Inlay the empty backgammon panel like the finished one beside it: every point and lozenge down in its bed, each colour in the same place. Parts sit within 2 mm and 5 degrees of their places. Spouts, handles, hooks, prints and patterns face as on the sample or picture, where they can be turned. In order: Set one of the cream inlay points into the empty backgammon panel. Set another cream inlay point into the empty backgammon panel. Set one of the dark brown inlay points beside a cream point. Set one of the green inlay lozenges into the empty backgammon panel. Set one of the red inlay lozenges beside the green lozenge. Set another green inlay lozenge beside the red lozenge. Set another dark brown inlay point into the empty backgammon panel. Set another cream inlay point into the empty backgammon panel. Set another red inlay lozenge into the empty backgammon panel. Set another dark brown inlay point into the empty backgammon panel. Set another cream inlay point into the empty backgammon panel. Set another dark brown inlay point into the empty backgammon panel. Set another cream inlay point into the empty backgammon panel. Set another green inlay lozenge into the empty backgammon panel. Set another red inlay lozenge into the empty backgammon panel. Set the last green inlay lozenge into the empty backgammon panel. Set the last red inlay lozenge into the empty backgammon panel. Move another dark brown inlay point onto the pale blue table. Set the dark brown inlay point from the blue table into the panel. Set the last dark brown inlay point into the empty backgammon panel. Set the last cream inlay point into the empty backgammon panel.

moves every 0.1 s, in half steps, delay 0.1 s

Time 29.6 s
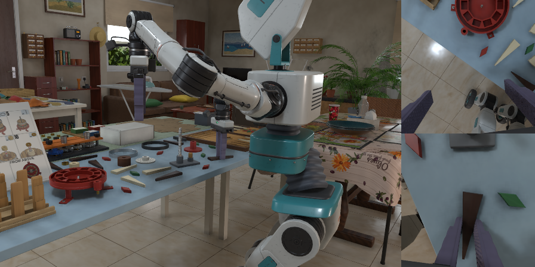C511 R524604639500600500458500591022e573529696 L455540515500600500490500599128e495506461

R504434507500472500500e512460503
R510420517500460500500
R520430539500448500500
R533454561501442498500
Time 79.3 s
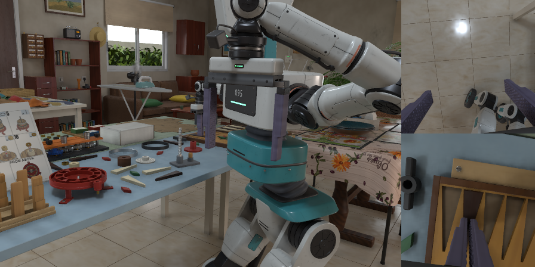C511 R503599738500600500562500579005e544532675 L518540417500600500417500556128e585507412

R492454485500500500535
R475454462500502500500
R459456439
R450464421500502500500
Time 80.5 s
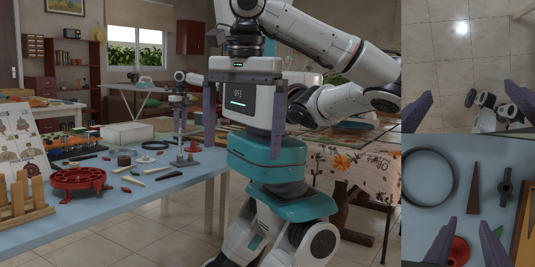C511 R473585693500600501566499575040e544527675 L518540417500600500417500556128e584507412

R441500408498502501500e455496506
R441500408498504501500e446502506
R441500408
R440500410498504499500
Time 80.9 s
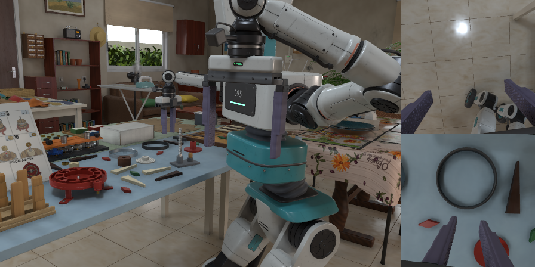C511 R461584675500600501568499574040e536527676 L518540417500600500417500556128e584507412

R440500410
R440502410499502502500
R440502410499504502500
R440500410
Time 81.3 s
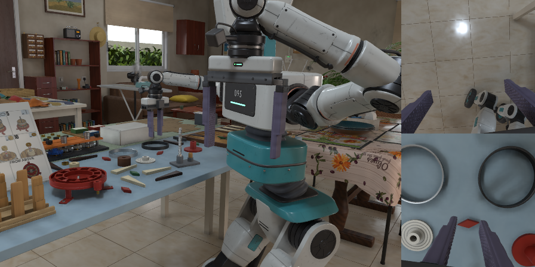C511 R446585653500600501569500572040e515526675 L518540417500600500417500556128e584507412

R441500408500502500500
R441500408500504500500
R440500410
R440500410498502501500
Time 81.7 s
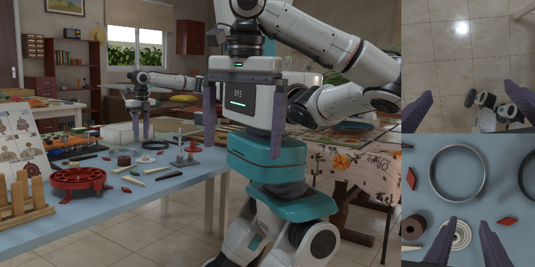C511 R433585633501600501571499570040e495526668 L518540417500600500417500556128e584507412

R440500410498504501500e420496452 Le500500500
R440500410499504502500e422490445
R440498410
R441502408499502502500
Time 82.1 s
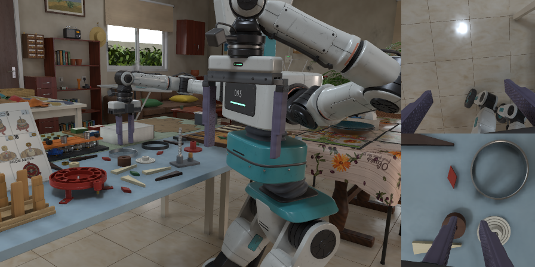C511 R422585615501600500573500568040e481525659 L518540417500600500417500556128e584507412

R440502410499504502500
R440500410499504502500
R441500408e442492413
R441500408499502502500
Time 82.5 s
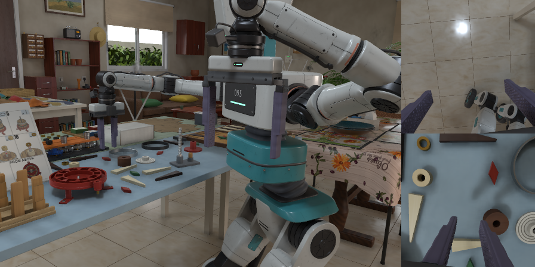C511 R407585593501600500575499566040e463524637 L518540417500600500417500556128e585506412

R440502410499504502500
R444520418
R451538430499502502500
R470550458499502502500
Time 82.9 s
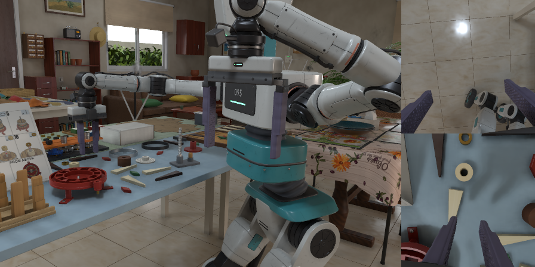C511 R396586576501600500576499565040e455524620 L518540417500600500417500556128e585506412

R487550482499502502500
R495538496
R498522501
R499510502
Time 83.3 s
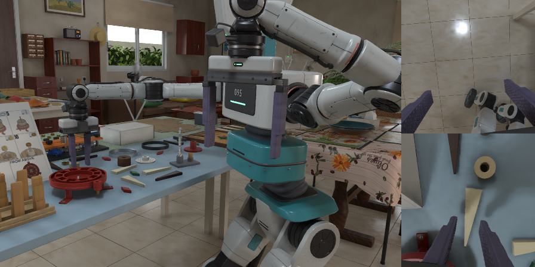C511 R392596570501600500577499564040e453529612 L518540417500600500417500556128e585506412

hold
R500500500
hold
R500500500
R499504504
R498510506500500500496
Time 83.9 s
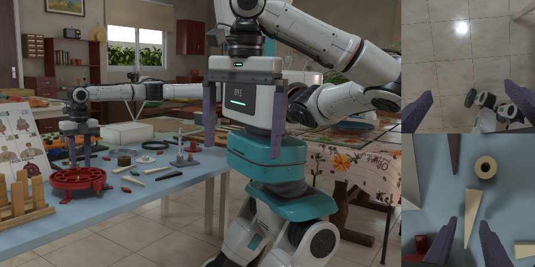C511 R391598570500600500577500564040e453530612 L518540417500600500417500556128e585506412

R500516506
R501518504
R499518502
R499518502
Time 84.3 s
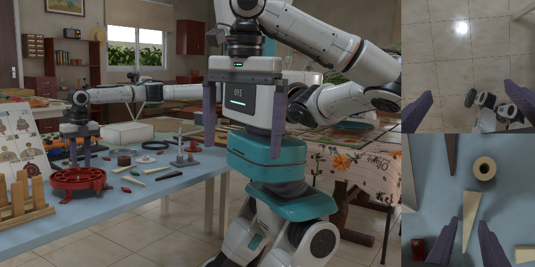C511 R391601571500600500577500564036e454531613 L518540417500600500417500556128e585506412

R500516500
R500510500
hold
hold
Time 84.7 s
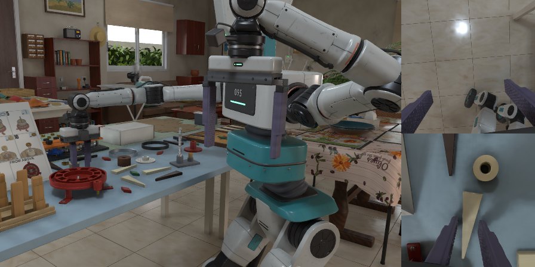C511 R391604571500600500577500564036e454532613 L518540417500600500417500556128e585506412

R500500500500500500476
hold
hold
hold
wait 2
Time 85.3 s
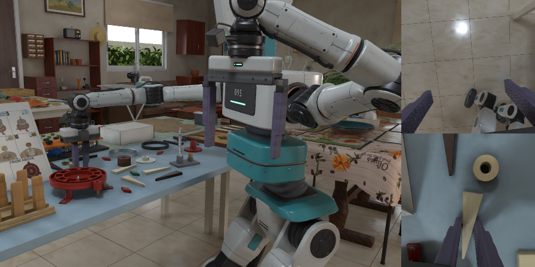C511 R391604571500600500577500564021e454532613 L518540417500600500417500556128e585506412

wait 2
R500480500
R501456502
R506430510500498500500
R513418520
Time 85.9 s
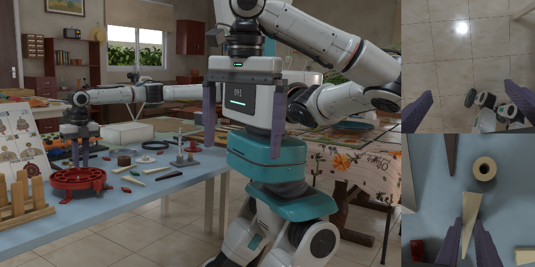C511 R392597572500600500577500564021e454529615 L518540417500600500417500556128e585506412

R529432546500498500500
R545458569500496500500e527482587 Le499500502
R555482584e537490598
R560494590501498496500
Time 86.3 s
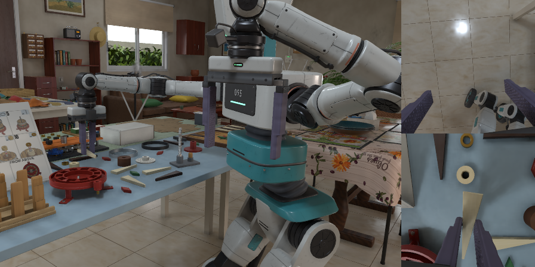C511 R397585581499600500575501566021e457525626 L518540417500600500417500556128e585506412

R560500590501496496500
R560504590
R560502590499498498500
R559500592499496498500
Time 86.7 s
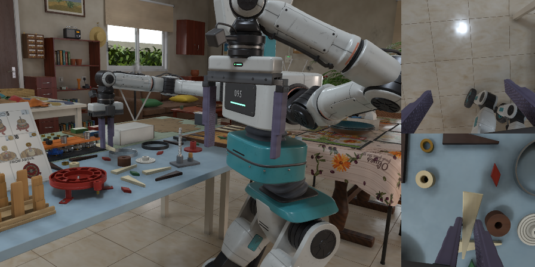C511 R412584603499600500574500567021e473526651 L518540417500600500417500556128e585506412

R559500592501496498500
R560500590
R558500587500498500500
R558500589500496500500
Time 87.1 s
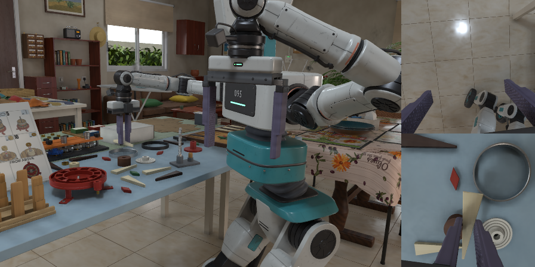C511 R425584623500600500572501569021e490526665 L518540417500600500417500556128e585506412

R558500589501496498500
R558500589
R558500589501498498500
R558500589501496498500e583504523 Le500500500
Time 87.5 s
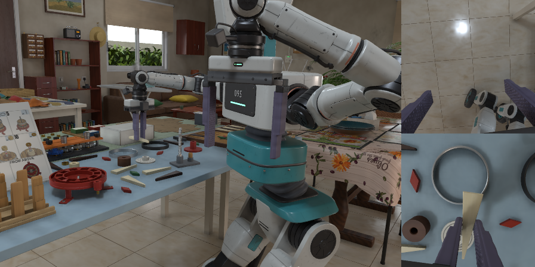C511 R436584640500600500571501571021e504525672 L518540417500600500417500556128e585506412

R558500589e580508519
R558500589502498501500e578506512
R558500589502496501500e574502509
R558500589e570502503
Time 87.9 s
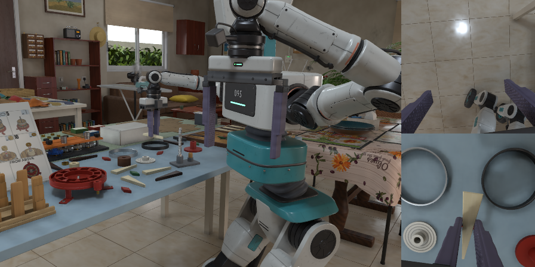C511 R451585662500600500569501573021e527526676 L518540417500600500417500556128e585506412

R558500589501498498500e563502499
R557500591501498498500
R557500591502496501500
R558500589502496501500
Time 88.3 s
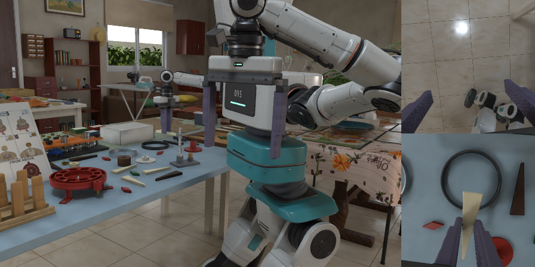C511 R464585682500600499567501574021e540526676 L518540417500600500417500556128e585506412

R558500589
R558500589501498498500e530502496
R558500589502496499500e524504496
R558500589
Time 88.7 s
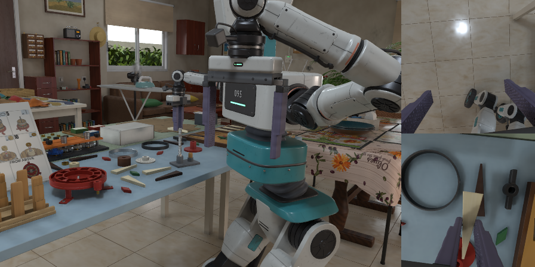C511 R475584699500600499566501575021e546526675 L518540417500600500417500556128e585506412

R557504591502498501500
R558512589502496501500
R555528584
R547542576502498499500
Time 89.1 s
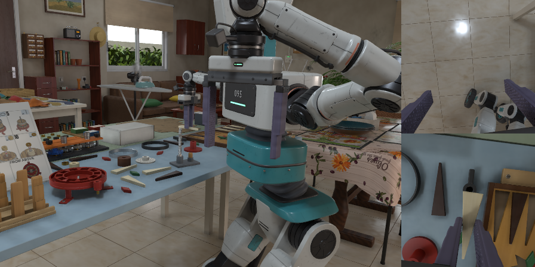C511 R490587721500600499563501577021e548526674 L518540417500600500417500556128e585506412

R531548552501496498500
R515546527
R506536510
R501522502502500501500
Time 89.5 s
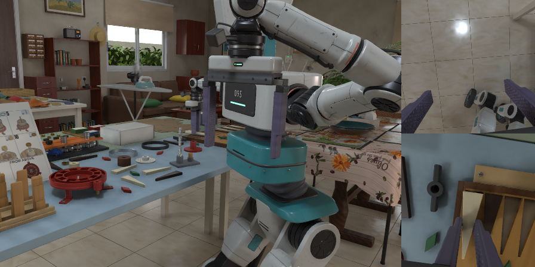C511 R496596731500600499562500578021e546529675 L518540417500600500417500556128e585506412

hold
hold
hold
hold
R500504500
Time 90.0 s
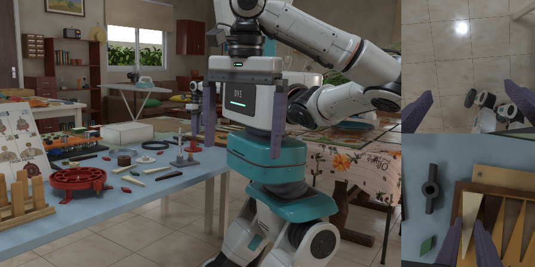C511 R496598731500600500562500578021e546530675 L518540417500600500417500556128e585506412

R500508500
R500506500501500502500
R498502499
R500502500500500500500
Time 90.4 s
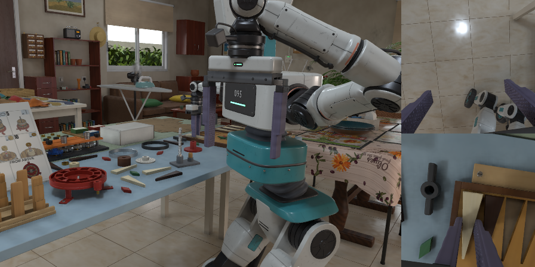C511 R496599731500600500562500578021e547530674 L518540417500600500417500556128e585506412

hold
hold
R500504500498500499510
R500504500498500499505
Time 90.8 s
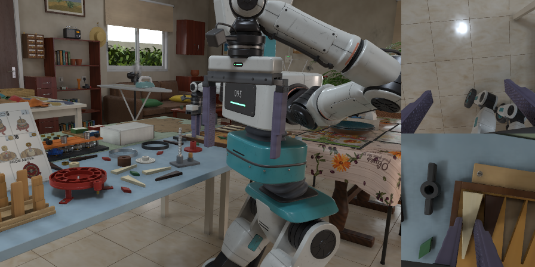C511 R496600731500600500562500578021e546530675 L518540417500600500417500556128e585506412

hold
hold
hold
hold
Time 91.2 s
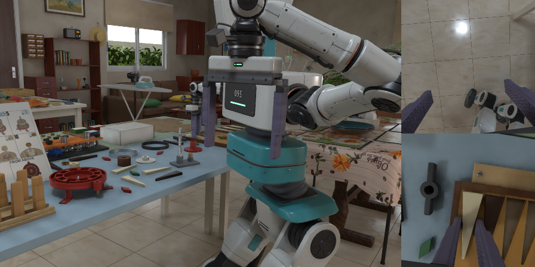C511 R496600731500600499562501578026e546530675 L518540417500600500417500556128e585506412

R500498500
R502488499
R503480497
R503484497
hold
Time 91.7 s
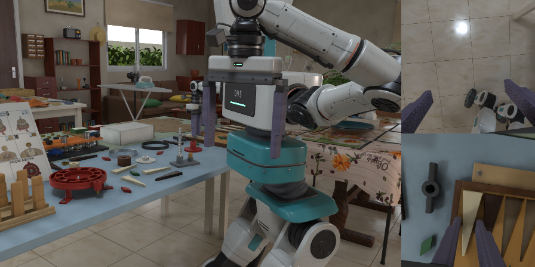C511 R497597730500600500562500578026e547529674 L518540417500600500417500556128e585506412

hold
hold
R500500500502500501481
hold
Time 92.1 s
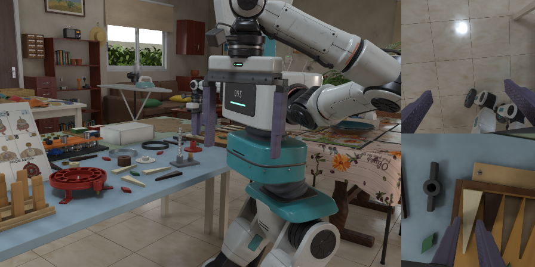C511 R497597730500600500562500578026e547529674 L518540417500600500417500556128e585506412

hold
hold
hold
hold
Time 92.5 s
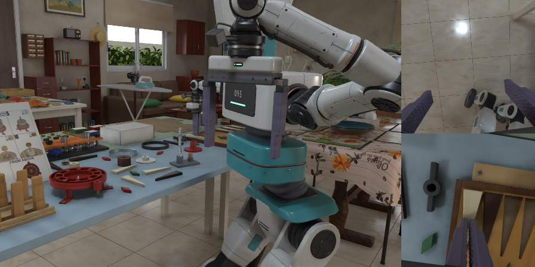C511 R497597730500600500562500578005e547529674 L518540417500600500417500556128e585506412

R500502500
R500508500
R500516500
R499522502
R498524501
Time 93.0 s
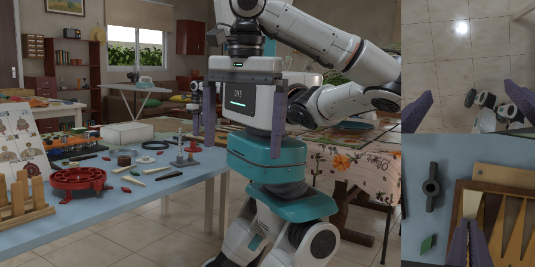C511 R497599730499600500562500578005e547530674 L518540417500600500417500556128e585506412

R498526501
R498530501
hold
R499530502498500499500
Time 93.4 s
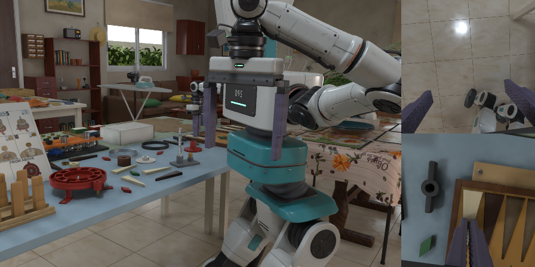C511 R497599730500600501562500578005e547530674 L518541416500600501417499556128e585506412

hold
hold
R498508501
R498488501
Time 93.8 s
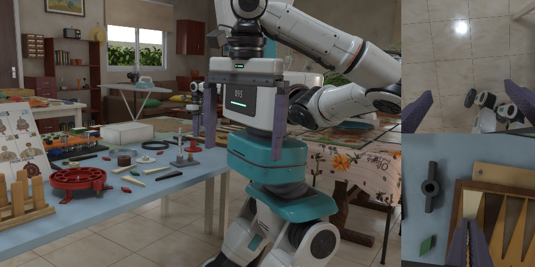C511 R497599730500600500562500578005e546530674 L518540416500600500417500556128e585507412

R495468496
R490454485500502500535
R471452465
R451456445500504500500
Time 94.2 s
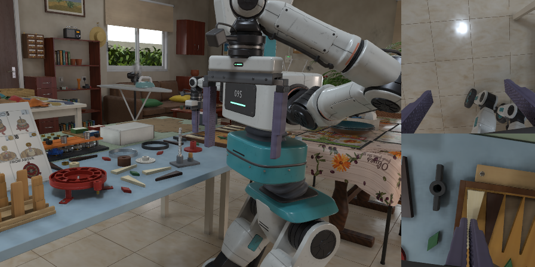C511 R495592728500600500563500578005e547528674 L518540417500600500417500556128e585506412

R437466428500506500500e498496501
R431476420500506500500e487504502
R428488417500506500500
R428494417498506501500
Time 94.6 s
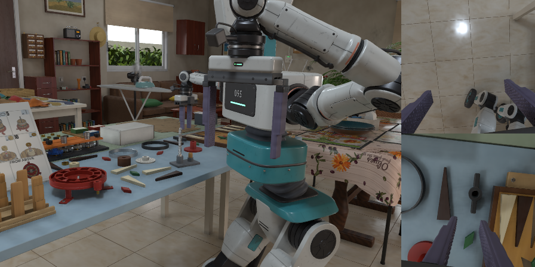C511 R479585710500600501566499575040e545526675 L518540417500600500417500556128e585506412

R430496418498506501500
R428498417
R428500417498504499500
R428502415498506499500
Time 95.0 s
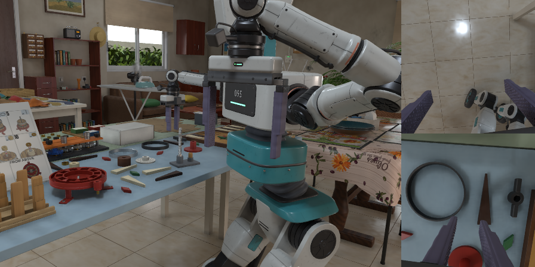C511 R463584692500600500569499572040e536526676 L518540417500600500417500556128e585506412

R428502415500506500500e439504503
R428500417499506502500e436506498
R428500417498506501500e431502495
R428500417498506501500
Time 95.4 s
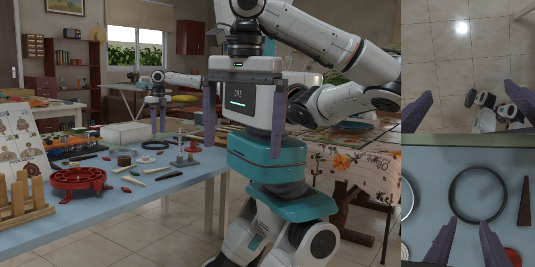C511 R447585673500600500572500569040e521526676 L518540417500600500417500556128e585506412

R428500417500506500500
R428500417500506500500
R428500417499506502500
R428500417499506502500
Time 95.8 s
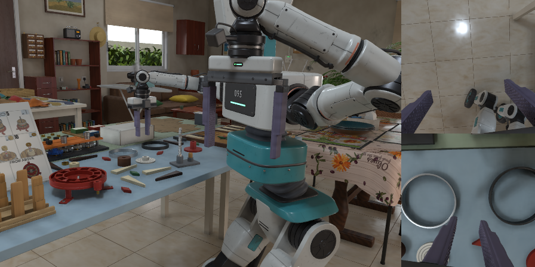C511 R433585657501600500575499566040e508526673 L518540417500600500417500556128e585506412

R428500417500506500500
R428500417500506500500
R428500417499506502500
R430504418499504502500e426496446 Le498500499
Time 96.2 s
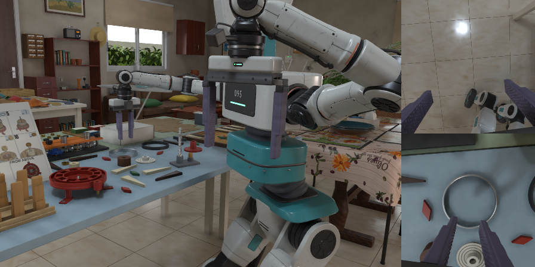C511 R417585639501600500578499562040e489526665 L518540417500600500417500556128e585506412

R434520425499504502500e434498446
R443538436499506502500e445504451
R465550461
R486550484499504502500
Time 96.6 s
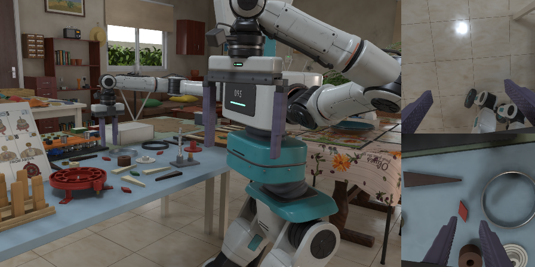C511 R403592623501600500581499559040e472527651 L518540417500600500417500556128e585506412

R497538497
R498522499
hold
hold
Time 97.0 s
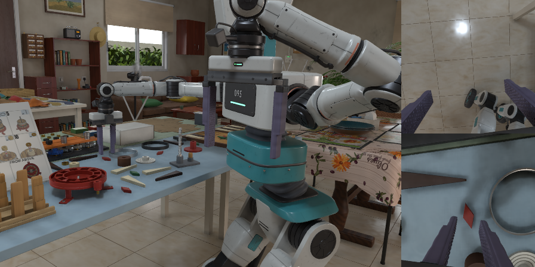C511 R402597622500600500581500558040e472529651 L518540417500600500417500556128e585506412

hold
R500512500500500500496
R501524498500502500500
R501526498
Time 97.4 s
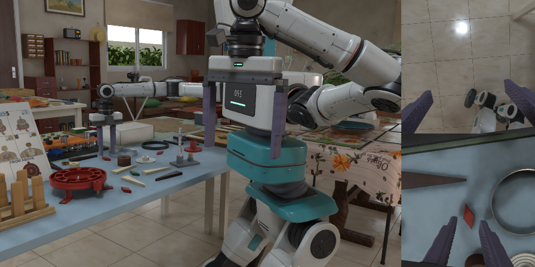C511 R402599622500600500582500558039e472529651 L518540417500600500417500556128e585506412

R500520500
R500512500
R500508500
hold
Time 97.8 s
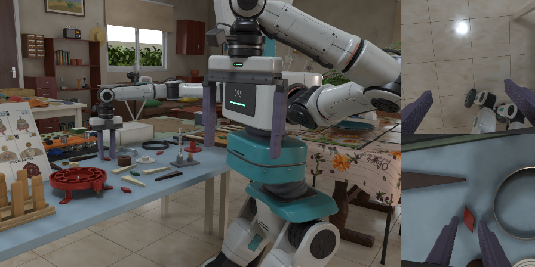C511 R402603622500600500582500557036e472531650 L518540417500600500417500556128e585506412

R500502500
R500500500500500500476
hold
hold
hold
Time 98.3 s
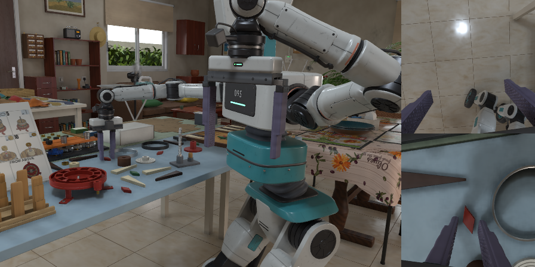C511 R402603622500600500582500557020e472531650 L518540417500600500417500556128e585506412

hold
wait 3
R500482500
R500460500
R500446500
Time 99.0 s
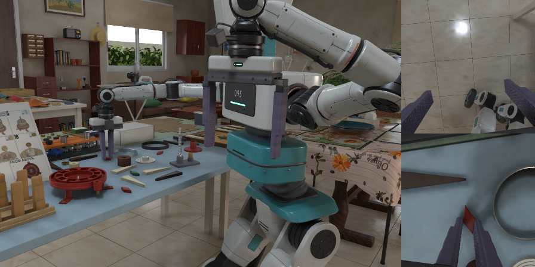C511 R402600622500600500582500557020e472530651 L518540417500600500417500556128e585506412

R500442500
R500442500
R500446500
R500468500
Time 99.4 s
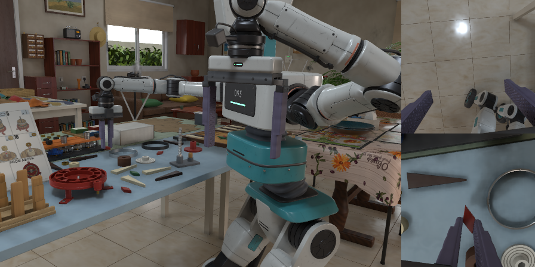C511 R402588622500600500582500557020e472526650 L518540417500600500417500556128e585506412

hold
hold
hold
B499500499
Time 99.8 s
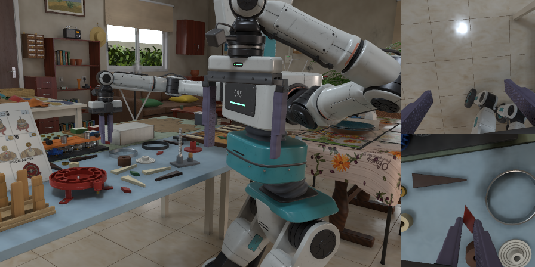C511 R402585622500600500582500557020e472526650 L518540417500600500417500556128e585506412

B499500492
B498500478
R501500502 L498500501 B497500462
B496500449
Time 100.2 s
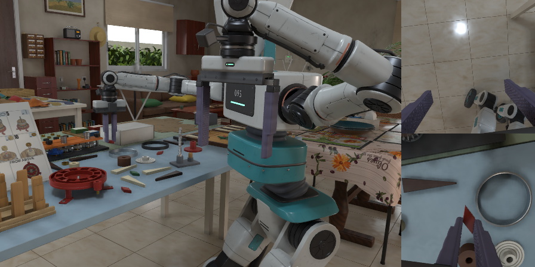C511 R408585633500600500585500552020e479526656 L510540420500600500421500562128e577506411

R501500502 B495500439
R501500502 B495501433
L499500502 B495501431
R500500500 B495500433
